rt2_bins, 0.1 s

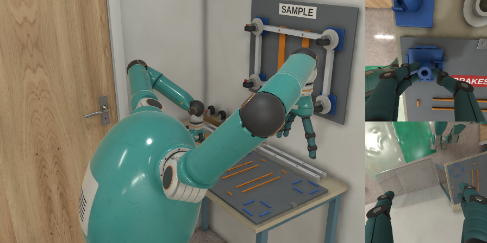R 366 -243 1191, 0 0 -100, 0 100 0, 126, tips 0 -75 146, 12 74 147, -12 74 147. L 296 386 854, -1 0 -100, 98 22 -1, 20, tips 0 18 145, 12 -20 147, -12 -18 146. Base. Camera -267 -1138 1691, 29 88 -38, 95 -33 -3

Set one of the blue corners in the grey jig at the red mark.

0 128 128 128 128 128 128 0 128 128 128 128 128 128 128 128 128 128 128 128 128 128 128 204 128 129 128 128 128 128 128 127 128 128 128 128
